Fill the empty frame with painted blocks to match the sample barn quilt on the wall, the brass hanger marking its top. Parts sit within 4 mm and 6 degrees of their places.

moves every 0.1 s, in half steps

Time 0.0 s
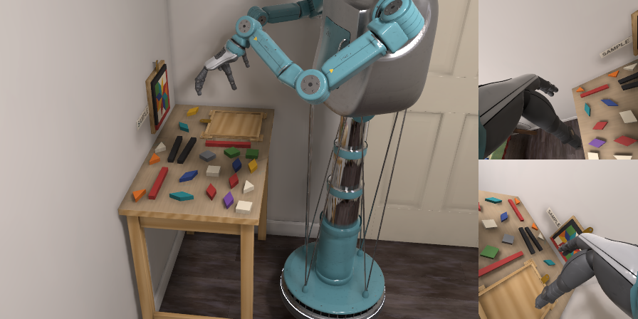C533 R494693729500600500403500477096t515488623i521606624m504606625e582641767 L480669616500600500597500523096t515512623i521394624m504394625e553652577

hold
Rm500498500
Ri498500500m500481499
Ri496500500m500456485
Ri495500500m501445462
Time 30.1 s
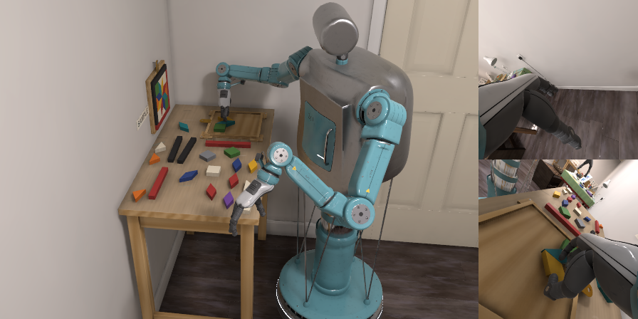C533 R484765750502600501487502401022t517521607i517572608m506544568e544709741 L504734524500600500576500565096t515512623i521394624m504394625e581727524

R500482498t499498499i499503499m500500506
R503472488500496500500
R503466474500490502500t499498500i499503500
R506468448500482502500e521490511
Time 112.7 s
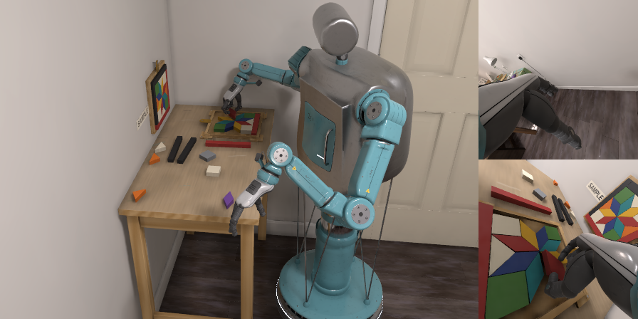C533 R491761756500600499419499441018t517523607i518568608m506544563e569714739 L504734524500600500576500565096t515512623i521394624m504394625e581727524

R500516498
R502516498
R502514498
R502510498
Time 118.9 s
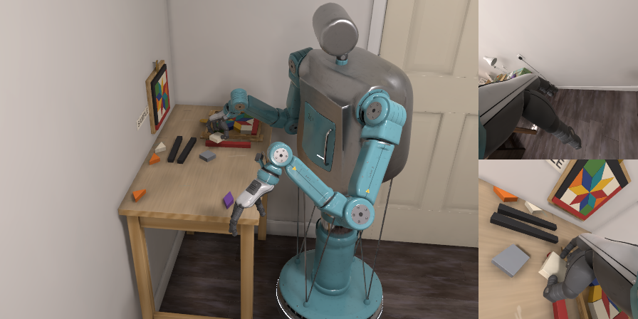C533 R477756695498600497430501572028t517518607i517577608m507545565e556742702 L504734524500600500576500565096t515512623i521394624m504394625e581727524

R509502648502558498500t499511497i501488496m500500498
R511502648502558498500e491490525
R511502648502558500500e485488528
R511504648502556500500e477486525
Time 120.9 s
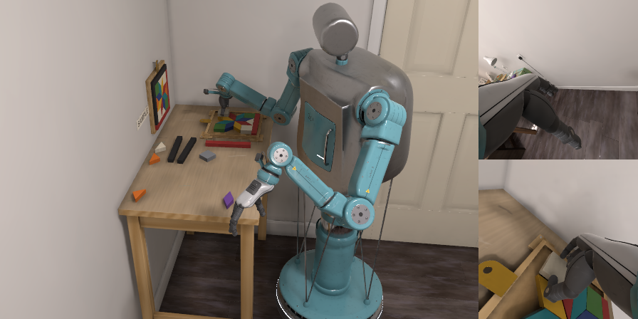C533 R481763762493600500513501599028t516518607i516577608m507545563e546737712 L504734524500600500576500565096t515512623i521394624m504394625e581727524

R500512498
R502510498
R502506498t500508498i501491498
R500504498t500503499i500497499
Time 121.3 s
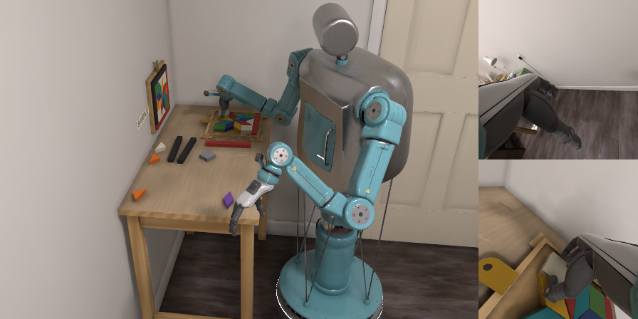C533 R481765762493600500513501599028t516518607i516577608m507545563e547738711 L504734524500600500576500565096t515512623i521394624m504394625e581727524

R500504498t500499500i500501500
Ri500502500
Rt499498501
Rt500498500m500499503
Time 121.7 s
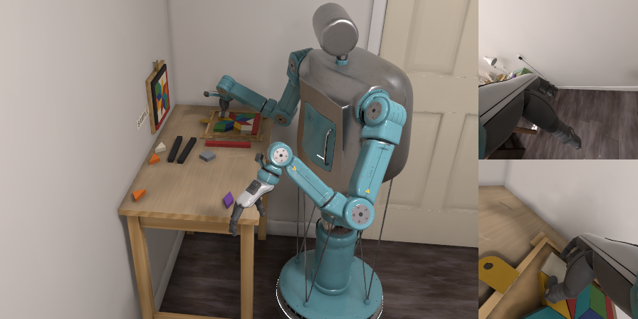C533 R481765761493600500513501599030t516517608i516578608m507545563e547738711 L504734524500600500576500565096t515512623i521394624m504394625e581727524

Rm500499507
R500498500t500499500m500499507
R500492500m500500506
R498482500498498502500t499496504i499503504m500500504
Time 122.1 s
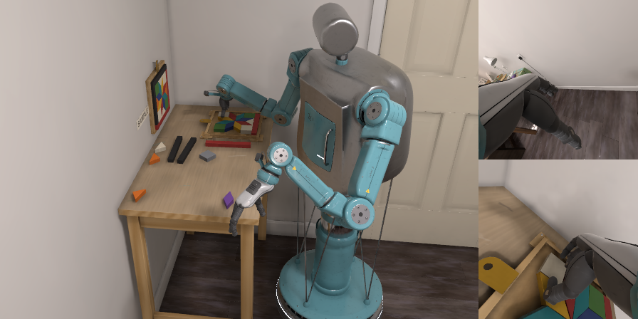C533 R481764761493600500512501599031t516515608i516579608m507544571e547738711 L504734524500600500576500565096t515512623i521394624m504394625e581727524

R493468491492492499500t499492511i499509513m500500503
R485460476486484496500t500489515i500510516m500500502
R469462454485470494500t498488512i500511511m500500502e478486516
R454470428485456494500t502492506e476488511
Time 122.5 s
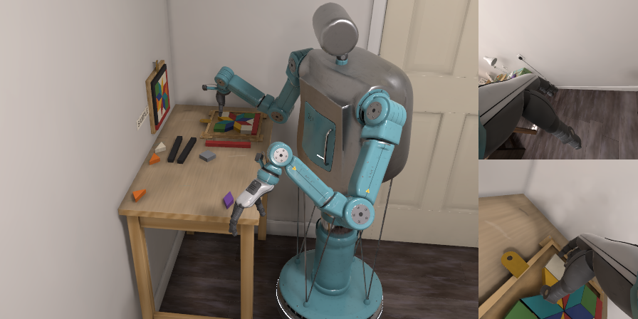C533 R476756754496599490496510599051t515502623i515593625m507543574e544736713 L504734524500600500576500565096t515512623i521394624m504394625e581727524

R439480402485444492500t501496502
R428492381485434490500t502498501i500501501
R421498370491434493500
R421498368496440498500t499499500
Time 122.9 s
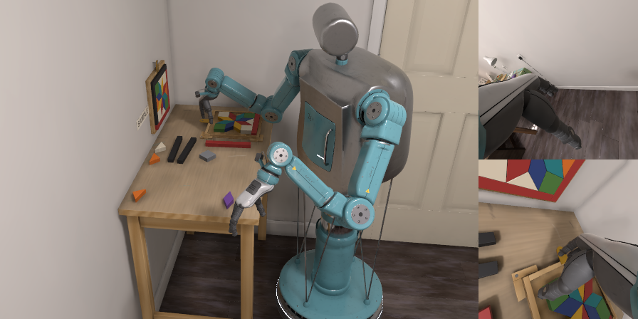C533 R461754728509598484453519586055t517499625i515595626m507543574e536734711 L504734524500600500576500565096t515512623i521394624m504394625e581727524

R421498368498448502500
R421500366498456502500
R421500366498466502500
R423502368498474502500
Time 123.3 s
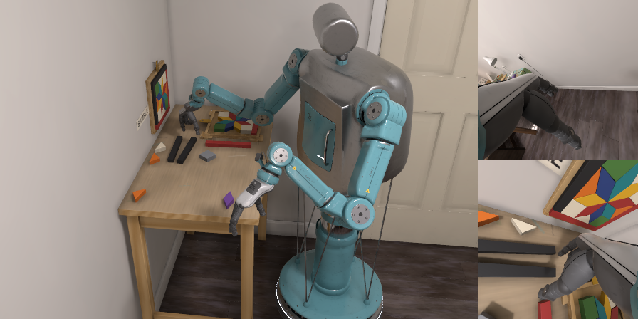C533 R445754699514598486429519568055t515499625i515594626m507543574e523733702 L504734524500600500576500565096t515512623i521394624m504394625e581727524

R425504370500480502500
R428504377500484502500
R442504398500490502500
R458504427
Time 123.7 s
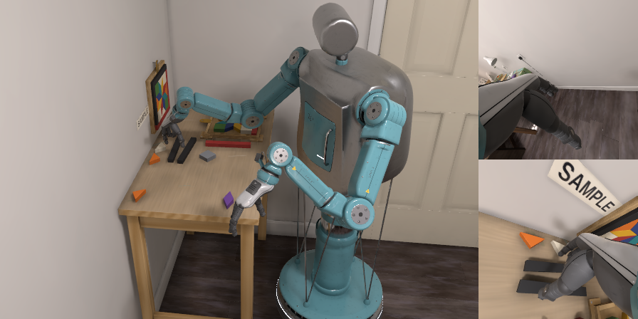C533 R431755676515598488423519561055t515499625i515594626m507543574e511728687 L504734524500600500576500565096t515512623i521394624m504394625e581727524

R473504455498498502500
R487504476
R495504491
R498502498
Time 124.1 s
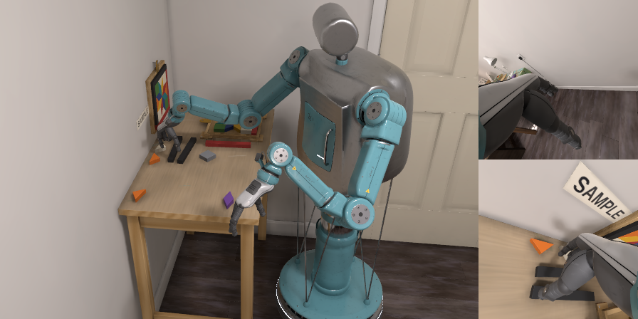C533 R429756671514598488422519560055t515499625i515594626m507543574e508726683 L504734524500600500576500565096t515512623i521394624m504394625e581727524

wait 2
B501500501
B507505510
B518514527
B530523544
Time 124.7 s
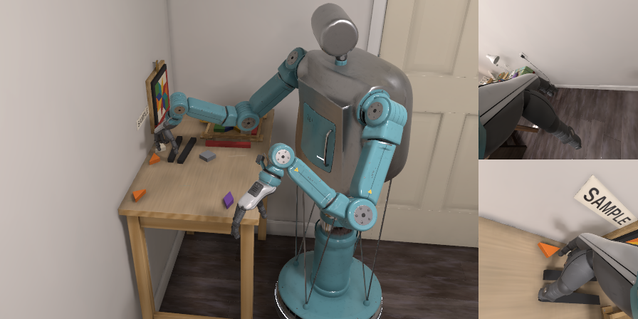C533 R425756662515598487420519557055t515499625i515594626m507543574e504726675 L506734518500600500574500568096t515512623i521394624m504394625e583727519

B538528555
B540530559
B537528555
B529523544
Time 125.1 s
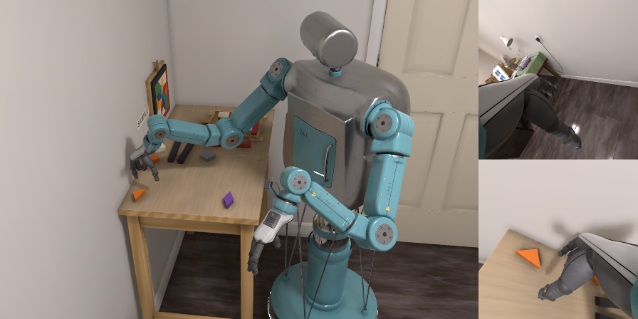C533 R412756612517598491411519542055t515499625i515594626m507543574e487726640 L517734484500600500561500579096t515512623i521394624m504394625e592727500

B518514528
hold
hold
hold
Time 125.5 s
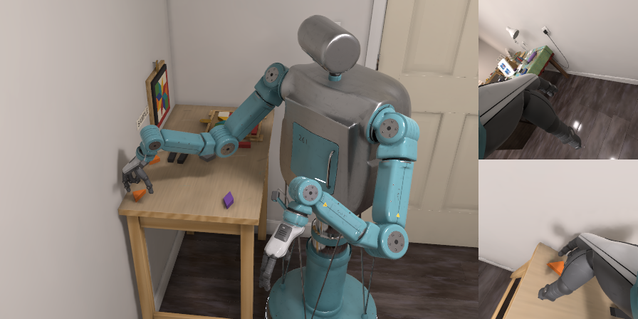C533 R410756598517598492409519538055t515499625i515594626m507543574e484726629 L521734476500600500557500582096t515512623i521394624m504394625e595727494

hold
hold
hold
hold
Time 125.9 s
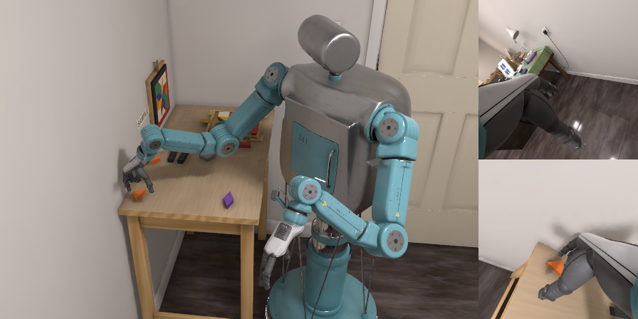C533 R410756598517598492409519538055t515499625i515594626m507543574e484726630 L521734476500600500557500582096t515512623i521394624m504394625e595727495

hold
R499516506
R499532510502502498500
R499534508
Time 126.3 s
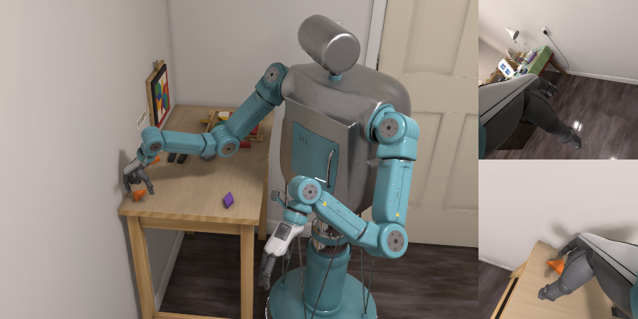C533 R410759599518598492410519539055t515499625i515594626m507543574e485726630 L521734476500600500557500582096t515512623i521394624m504394625e595727495

R500528502
R502520500
R506514503
R517508508
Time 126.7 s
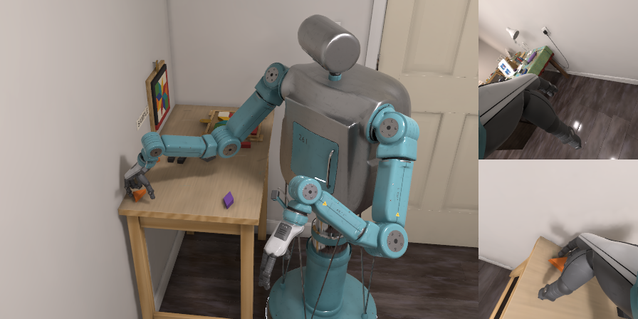C533 R411764600518598492410519539055t515499625i515594626m507543574e486728630 L521734476500600500557500582096t515512623i521394624m504394625e595727495

R527502511
R527500509
R521500509
R511500505
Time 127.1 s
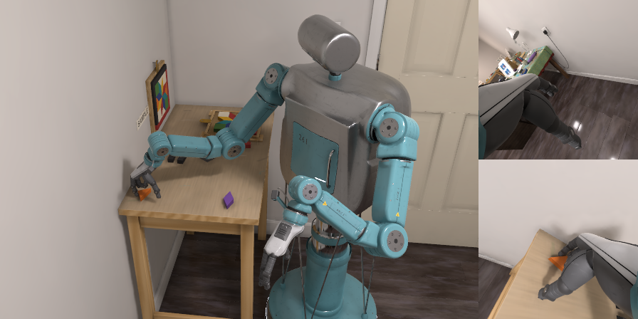C533 R416764602517598492410519539055t515499625i515594626m507543574e490731633 L521734476500600500557500582096t515512623i521394624m504394625e595727495

R506500503
hold
hold
hold
R498488500
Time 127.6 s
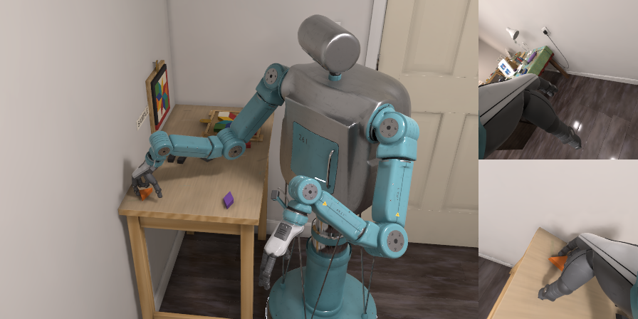C533 R416764602518598492410519539055t515499625i515594626m507543574e490731634 L521734476500600500557500582096t515512623i521394624m504394625e595727495

R496476498
R498472498502500504500
R500474500505500511500t500502500i500499500
R500474502505500513500t500505499i500493496
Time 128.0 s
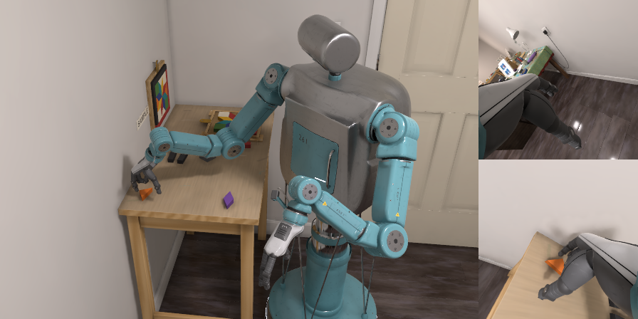C533 R416759602514599494409515539055t515499625i515594626m507543574e490731634 L521734476500600500557500582096t515512623i521394624m504394625e595727495

R498478504505500511500t500509494i500489490
R493486509505500511500t499511486i500489485
R490494515505502513500t500511484i501490486
R485510522507502513500t501509487i501497492
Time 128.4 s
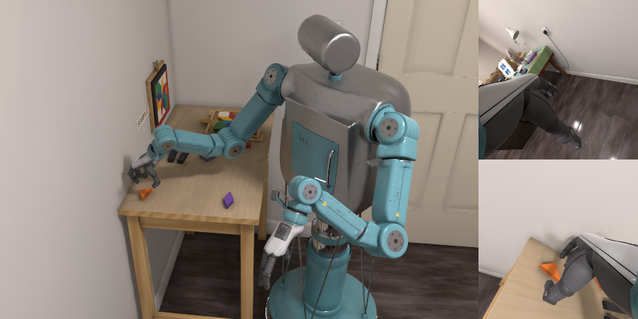C533 R414755604505600497409506540034t515513613i515579611m507543574e490732636 L521734476500600500557500582096t515512623i521394624m504394625e595727495

R483524524507502511500t501505494i501497497
R483530520503502506500t500501500i500500501
R488528515t500505499i501494498m500500498
R493526509t500501499i500501500m499500500
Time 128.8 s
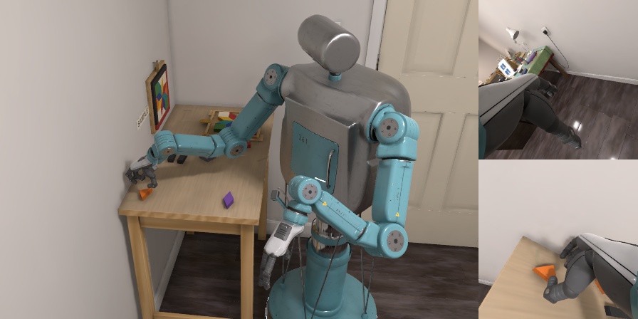C533 R411761608500600500409500541027t516518608i516576608m507543574e492733638 L521734476500600500557500582096t515512623i521394624m504394625e595727495

R497524506t500505498i500496498m500500499
R500514502t500499500i500501500m500500501
hold
hold
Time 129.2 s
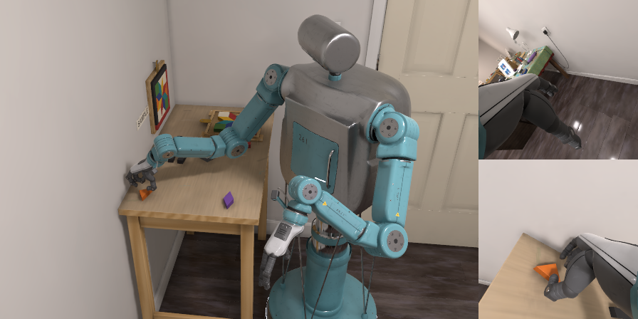C533 R410764609500600500409500541024t516520607i516575607m506543574e492733639 L521734476500600500557500582096t515512623i521394624m504394625e595727495

R500510500
R500518500
R500520500t500502499i500497499m500500499
R500518500t500502500i500498500m499500500
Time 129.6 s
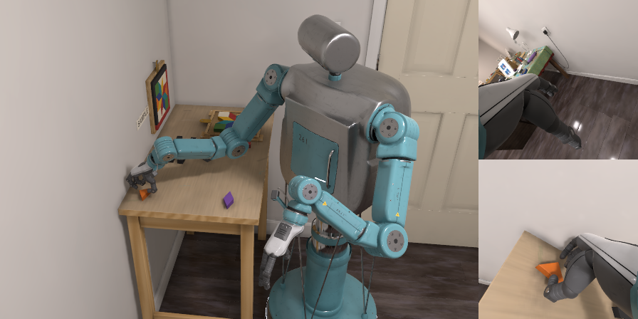C533 R410767609500600500409500541025t516519607i517575607m506543574e493734639 L521734476500600500557500582096t515512623i521394624m504394625e595727495

R502514500t501507500i501493501m500500501
R500508500t501507501i500495501m500500501
Rt500502499i500497499m500500499
R500500500t500502498i500497498m500500497
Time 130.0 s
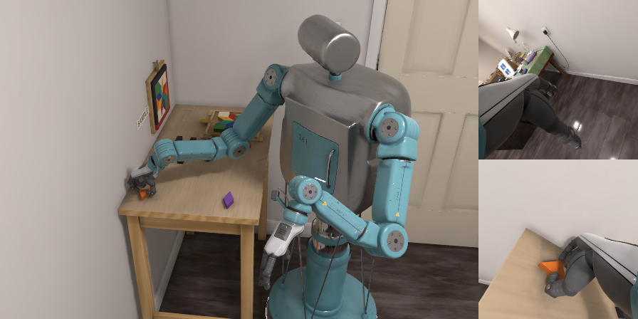C533 R410769609500600500409500541017t517524607i517570608m506543574e494734639 L521734476500600500557500582096t515512623i521394624m504394625e595727495

Rt500502498
Rt501505499i501495499m500500497
R500498500m500500497
R500488500t500504499m500500497
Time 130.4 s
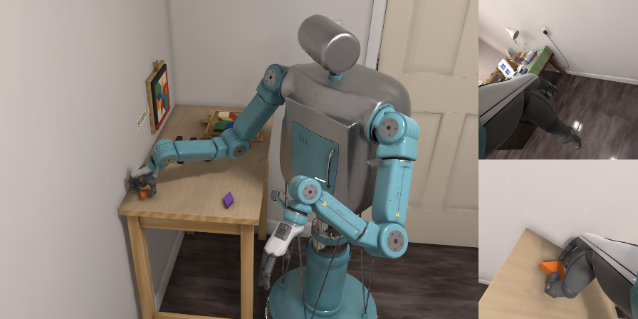C533 R411769609500600500409500541017t517524606i517569607m506544570e494734639 L521734476500600500557500582096t515512623i521394624m504394625e595727495

R500478502500502500500m500500497
R505462513498506500500m500500497
R511454527498514500500m500500497
R522456551498524500500e503500523
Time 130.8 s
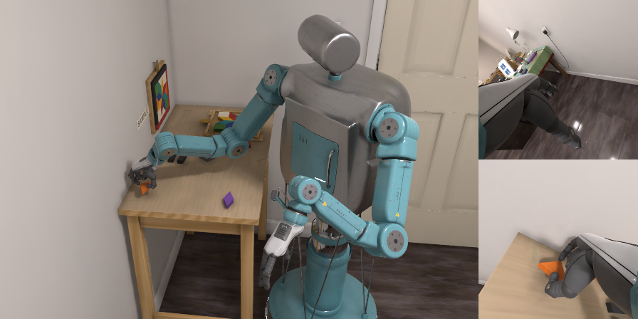C533 R412762612500600499411500546017t517524606i517569608m506544567e493734640 L521734476500600500557500582096t515512623i521394624m504394625e595727495

R531464576498536500500t500506498i500495498m500500497e512506532
R544478604500550500500i501494498e526514537
R554494621500558500500t500508497i501493497m500501498
R561500630500560500500t501509497i502491497
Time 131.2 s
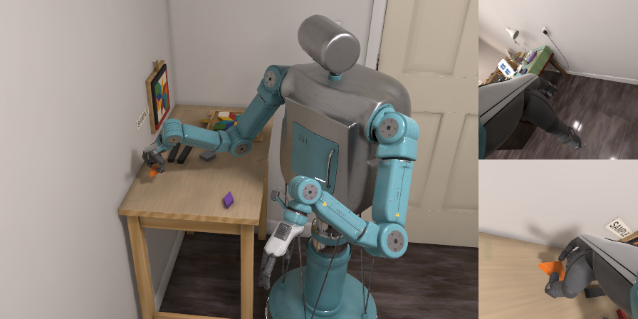C533 R421756632498600498431501573017t517524606i517569608m506544564e498736647 L521734476500600500557500582096t515512623i521394624m504394625e595727495

R565500631500558500500t501510497m500501499
R567500629502556498500i501490496
R570502625502552498500t501511497i501489496
R574502624502546498500t501511496
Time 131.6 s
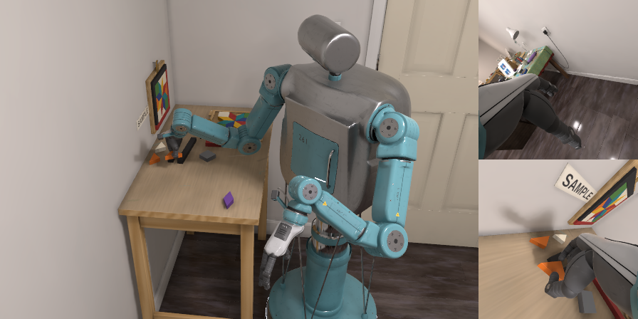C533 R435756660497600498466501594018t517524607i517569608m506545563e508739655 L521734476500600500557500582096t515512623i521394624m504394625e595727495

R578502622502542498500e552512518
R583500619502536498500e553516492
R587502613502532498500e549518476
R591502612502528498500e551512492
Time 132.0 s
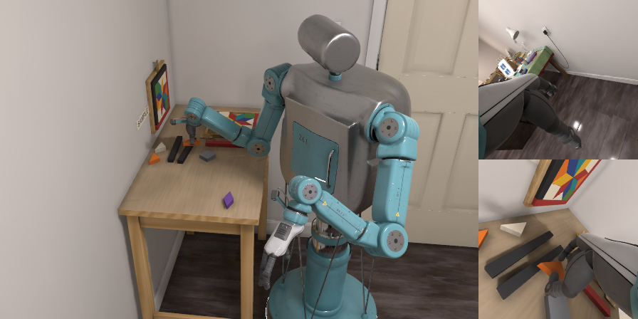C533 R452756685497600499493501600018t517524607i517569608m506545563e520742656 L521734476500600500557500582096t515512623i521394624m504394625e595727495

R596504610502524498500e556506517
R600504607502520498500e565500528
R601504603502516498500e569496528
R601506599502512498500e570494524
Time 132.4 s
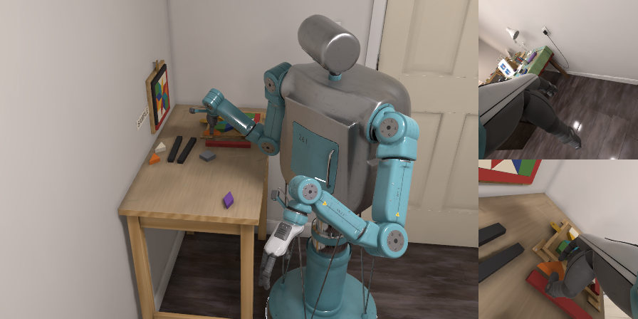C533 R473757708498600499508501600018t517524607i517569608m506545563e533743660 L521734476500600500557500582096t515512623i521394624m504394625e595727495

R598510594500508500500e566492520
R580512574500506500500e555492515
R558510553502506500500
R534510532
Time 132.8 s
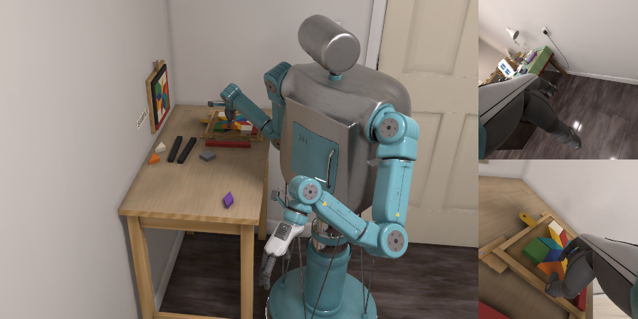C533 R490759724497600500513501599018t517524607i517569608m506545563e544741664 L521734476500600500557500582096t515512623i521394624m504394625e595727495

R518510516t500508497i501492497
R507506507t500505498i501495498
hold
hold
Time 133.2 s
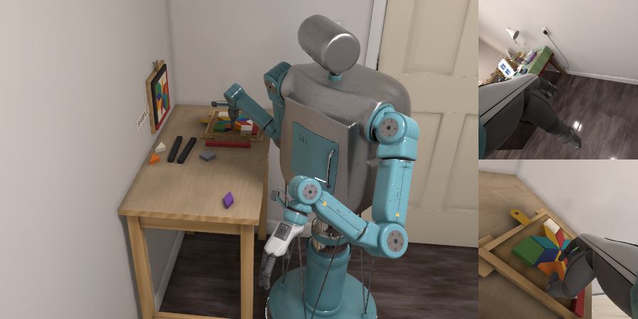C533 R493760727497600500513500599018t517524607i517569608m506545563e546741664 L521734476500600500557500582096t515512623i521394624m504394625e595727495

hold
R498502500502496502500
R494506499504494502500
R496510500504496502500
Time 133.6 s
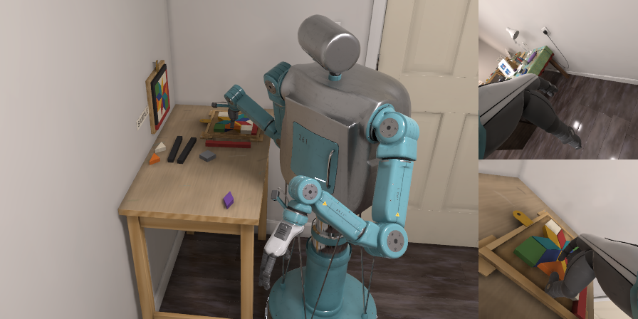C533 R492761727496600502511499599018t517524607i517569608m506545563e547741663 L521734476500600500557500582096t515512623i521394624m504394625e595727495

R498516500
R500516502
R502512504
R502508504
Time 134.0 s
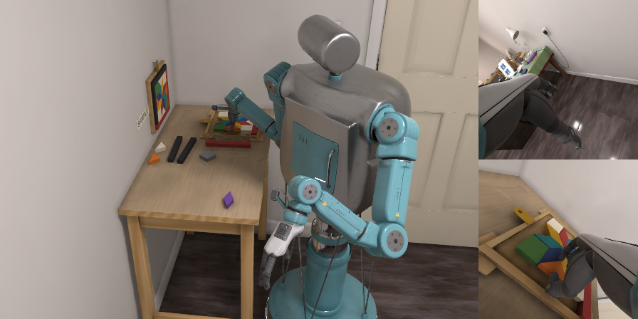C533 R492764727496600502511498599018t517524607i517569608m506545563e548741661 L521734476500600500557500582096t515512623i521394624m504394625e595727495

R502506504t500504499i500496499
R502504502t500501500i500499500
R502504500t500499500i500501500
Rt500498500i500502500
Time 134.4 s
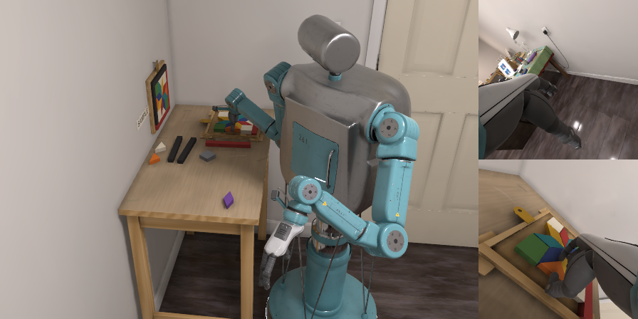C533 R492765728496600502510498599018t517524607i517569608m506545563e548741661 L521734476500600500557500582096t515512623i521394624m504394625e595727495

Rt500497500i500503500
Rt500498500m500499505
Rm500500506
R500498500i500501499m500500506
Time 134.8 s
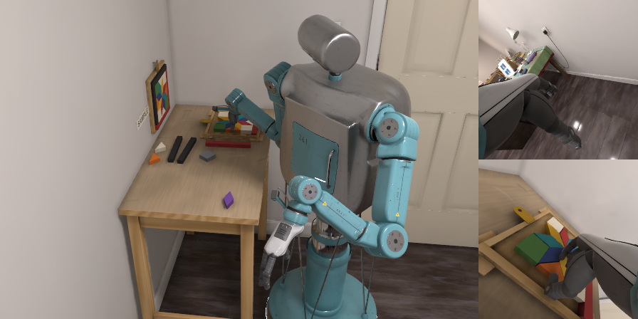C533 R492765728496600502510498599022t517521607i517572608m506544568e548741661 L521734476500600500557500582096t515512623i521394624m504394625e595727495

R500492500i500500499m500500506
R498482500t500502500i500498500m500499506
R492472497498498498500t500503499i500497499m500499504
R485466492t500502500i500498500
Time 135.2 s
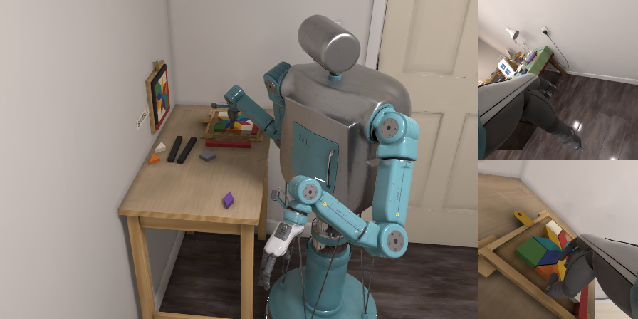C533 R491761727496600501510499600018t517523606i517570607m506543574e547741663 L521734476500600500557500582096t515512623i521394624m504394625e595727495

R470470482496496498500t500503499i500497499
R455476472497492496500t500501500i500500501
R440486463498486496500t500499500
R429494455498482496500t500499500i500501500e463498510
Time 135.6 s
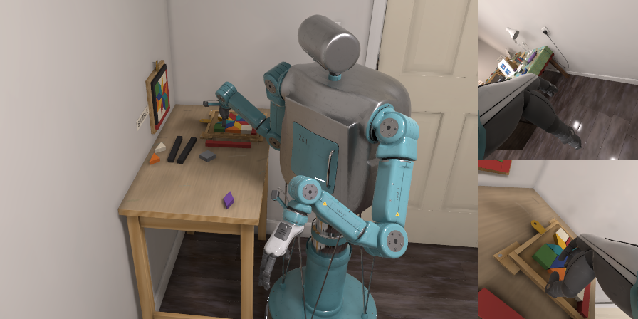C533 R481756720499600500502500600017t517524606i517570608m506543574e540741665 L521734476500600500557500582096t515512623i521394624m504394625e595727495

R423498453498476498500e465498508
R423498453500470500500e469498504
R423500453500460502500e475498505
R423500451500452502500e481496508
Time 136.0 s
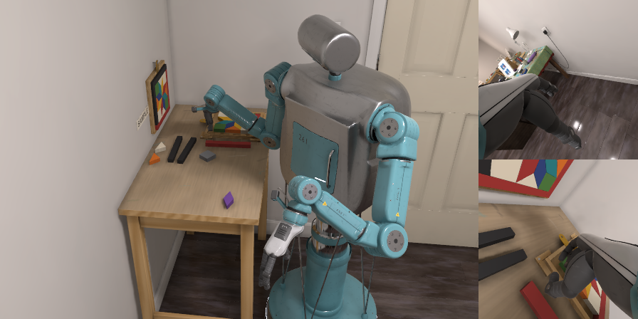C533 R464756710500600500477500597018t517524606i517570607m506543574e533740667 L521734476500600500557500582096t515512623i521394624m504394625e595727495

R423500451498442502500
R421500450498434502500
R423502453500424502500
R423506453500416502500
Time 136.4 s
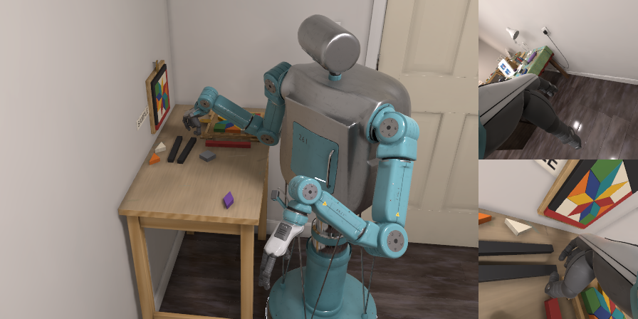C533 R447757699500600500432500573018t517524606i517570607m506543574e530739671 L521734476500600500557500582096t515512623i521394624m504394625e595727495

R425514453500410502500
R429522455500410502500
R444522465498426502500
R459520475498446502500
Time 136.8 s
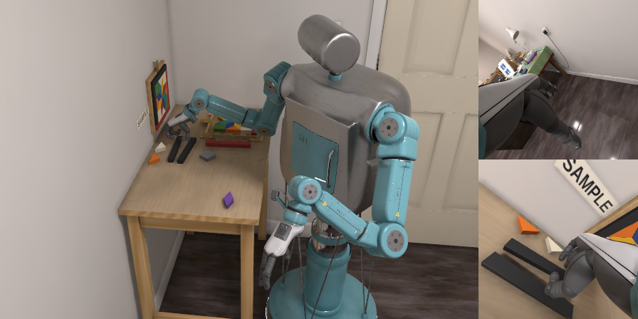C533 R434761691501600500403501523018t517524606i517570607m506543574e526733680 L521734476500600500557500582096t515512623i521394624m504394625e595727495

R476518485500466502500
R487516492500480502500
R494510497
hold
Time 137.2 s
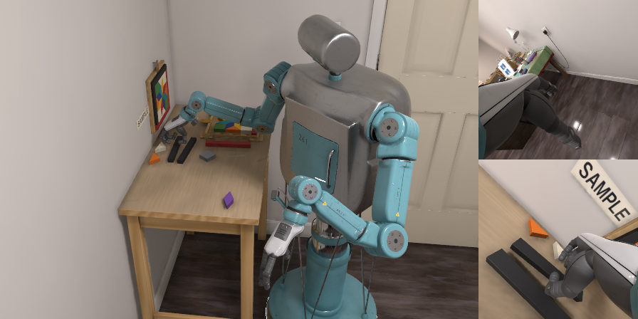C533 R431764689500600500400500510018t517524606i517570607m506543574e525732682 L521734476500600500557500582096t515512623i521394624m504394625e595727495

hold
hold
R502512500
R504522502t500502500i500498500
R502524502
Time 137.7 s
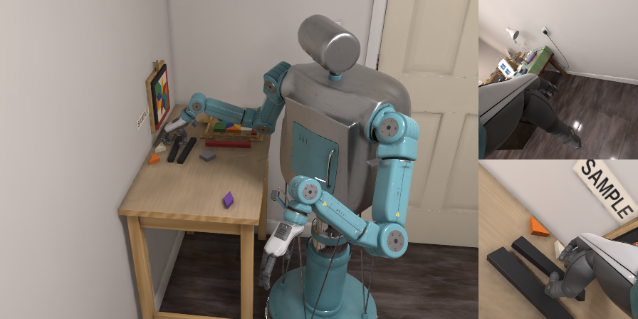C533 R431766689500600499401500510017t517524606i517569607m506543574e525732681 L521734476500600500557500582096t515512623i521394624m504394625e595727495

R500518500
R500512498t501506500i501494500
R500508500t501509500i501492500
Rt500502499i500497499m500500499
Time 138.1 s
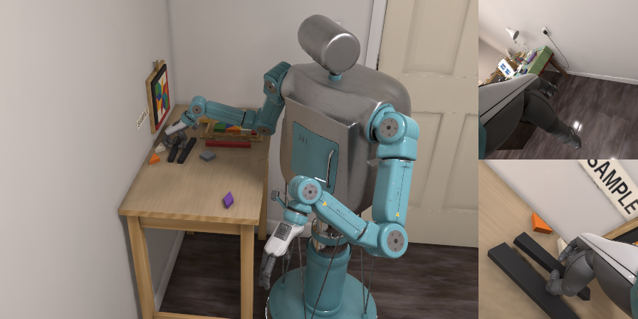C533 R431769689500600499401500510009t517529606i518564608m506543574e526733680 L521734476500600500557500582096t515512623i521394624m504394625e595727495

Rt500504498i500496498m500500497
Ri501495497
Rt501506498i501494498m500500497
R500500500t501508497i501493497m500500497
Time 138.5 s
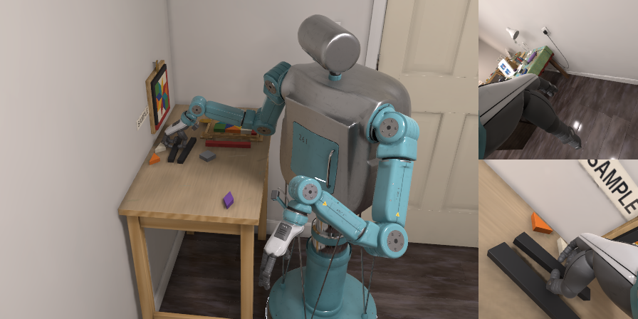C533 R431769689500600499401500510009t517530606i518564607m506543571e526733680 L521734476500600500557500582096t515512623i521394624m504394625e595727495

R500492500t501508497i502492497m500500497
R500482500t501509497i502491497m500500497
R500470500t501510496i502490496m500500497
R502464500t501511495i501490495m500500497
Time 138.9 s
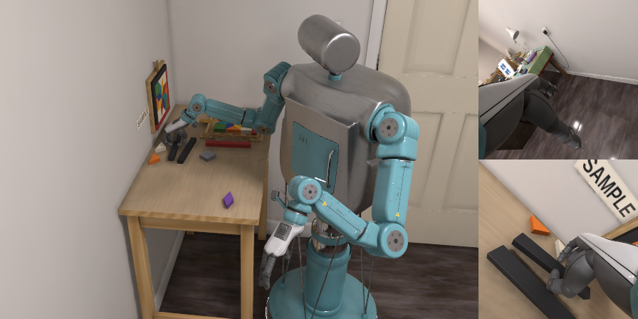C533 R431765689500600499401500510009t518530607i519563608m506543567e525732681 L521734476500600500557500582096t515512623i521394624m504394625e595727495

R505464505500502500500
R511466511498502500500t501513494i501488494m500501498
R521472523498504500500
R534478534498508500500
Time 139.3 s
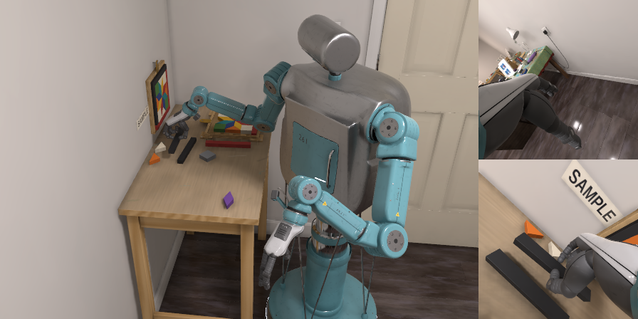C533 R434758692500600499401500512009t518529607i518563608m506544564e527731684 L521734476500600500557500582096t515512623i521394624m504394625e595727495

R549488544496514500500m500501498
R558494551496518502500
R562498552500524500500
R565500550500530500500
